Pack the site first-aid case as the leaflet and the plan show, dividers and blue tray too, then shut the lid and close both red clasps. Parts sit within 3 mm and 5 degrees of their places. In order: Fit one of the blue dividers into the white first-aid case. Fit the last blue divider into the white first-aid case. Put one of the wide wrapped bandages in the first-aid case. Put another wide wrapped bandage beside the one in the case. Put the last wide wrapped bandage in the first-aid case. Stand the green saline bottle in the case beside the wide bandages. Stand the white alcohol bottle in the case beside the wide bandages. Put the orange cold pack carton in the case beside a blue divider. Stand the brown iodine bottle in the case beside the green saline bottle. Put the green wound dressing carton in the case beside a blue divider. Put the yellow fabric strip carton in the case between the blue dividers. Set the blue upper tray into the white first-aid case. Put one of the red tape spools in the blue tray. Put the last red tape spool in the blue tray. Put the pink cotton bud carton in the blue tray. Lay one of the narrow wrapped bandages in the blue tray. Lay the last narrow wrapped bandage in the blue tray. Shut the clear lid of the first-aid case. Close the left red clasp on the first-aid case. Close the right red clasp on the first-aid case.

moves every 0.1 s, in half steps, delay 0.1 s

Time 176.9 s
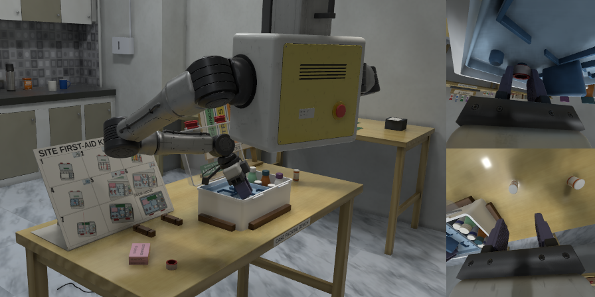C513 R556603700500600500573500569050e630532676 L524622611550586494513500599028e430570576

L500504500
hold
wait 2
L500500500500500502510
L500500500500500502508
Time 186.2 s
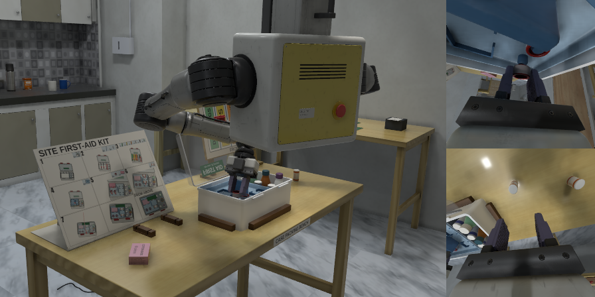C513 R556603700500600500573500569050e630532676 L515618601480587454592500461028e448555602

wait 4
L500502500
hold
L500506500
L500510500
L500512500
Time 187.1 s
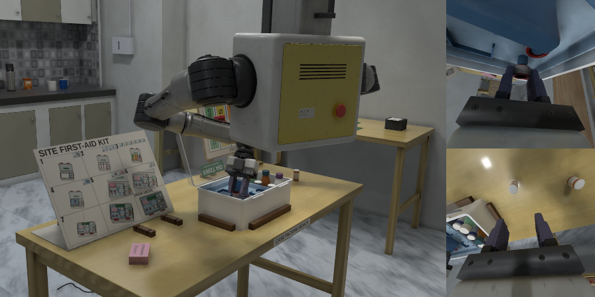C513 R556603700500600500573500569050e630532676 L515618601481587454592500461028e448555602

L500512500
L500510500
L500510500
L500512500
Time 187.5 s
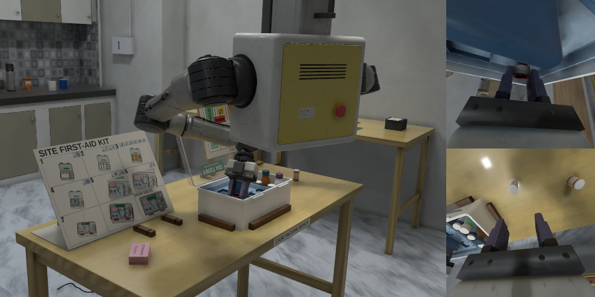C513 R556603700500600500573500569050e630532676 L515621601480587454592500461028e448556601

L500512500
L502510500
hold
hold
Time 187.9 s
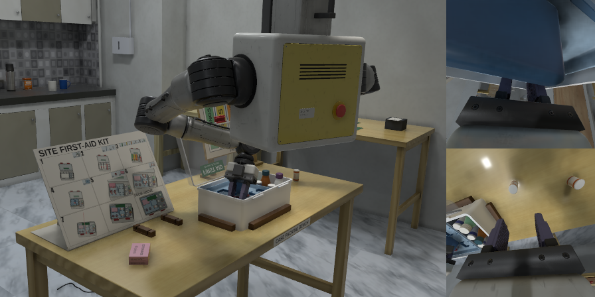C513 R556603700500600500573500569050e630532676 L515623601481587454592500461028e449558601

hold
L498500500500500500510
L498500500500500500508
hold
hold
